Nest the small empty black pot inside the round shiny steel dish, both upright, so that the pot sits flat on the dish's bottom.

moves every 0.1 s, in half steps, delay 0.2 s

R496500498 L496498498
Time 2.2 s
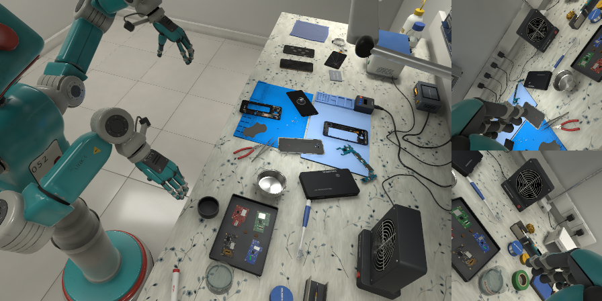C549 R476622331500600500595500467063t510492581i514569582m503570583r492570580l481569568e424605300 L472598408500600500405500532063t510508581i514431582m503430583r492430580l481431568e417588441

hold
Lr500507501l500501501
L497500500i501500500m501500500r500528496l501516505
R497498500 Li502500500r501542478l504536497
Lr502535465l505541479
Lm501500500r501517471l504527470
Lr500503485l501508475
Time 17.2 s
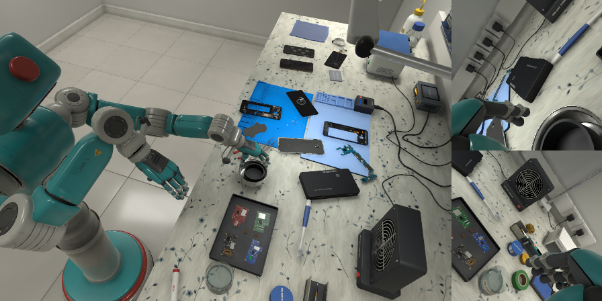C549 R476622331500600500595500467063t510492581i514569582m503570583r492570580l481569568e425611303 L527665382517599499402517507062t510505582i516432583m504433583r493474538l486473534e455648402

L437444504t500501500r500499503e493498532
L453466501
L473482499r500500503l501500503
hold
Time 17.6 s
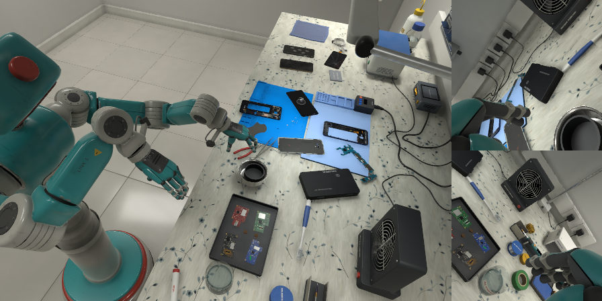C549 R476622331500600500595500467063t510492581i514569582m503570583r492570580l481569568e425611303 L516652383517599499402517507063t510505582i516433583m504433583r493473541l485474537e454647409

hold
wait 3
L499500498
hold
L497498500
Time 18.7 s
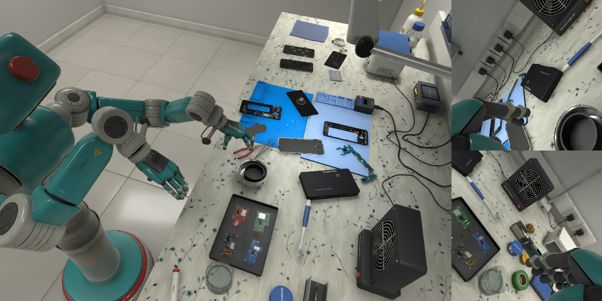C549 R476622331500600500595500467063t510492581i514569582m503570583r492570580l481569568e425611303 L515650383516599499402516507063t510506582i516433583m504433583r494474544l486474539e453647411

hold
hold
hold
hold
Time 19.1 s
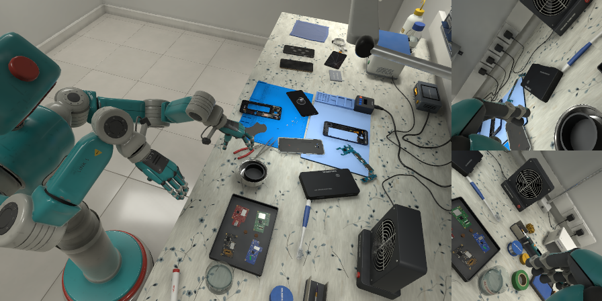C549 R476622331500600500595500467063t510492581i514569582m503570583r492570580l481569568e425611303 L515650383516599499402517507063t510506582i516433583m504433583r494474544l486474539e453647411

done
